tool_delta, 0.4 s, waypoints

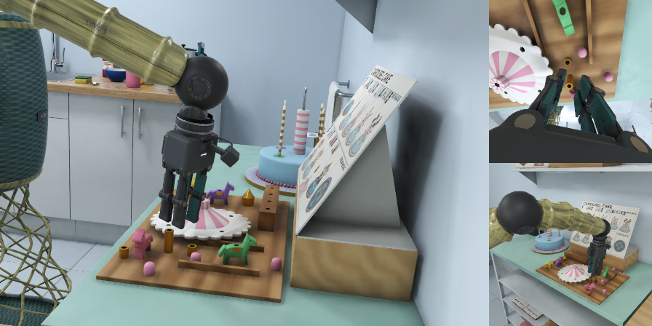R -90 312 830, -12 99 9, -54 1 -84, 26. Base. Camera 1244, 2 25 97, 100 -8 0

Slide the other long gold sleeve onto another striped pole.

R507501541499500500500 B500500500
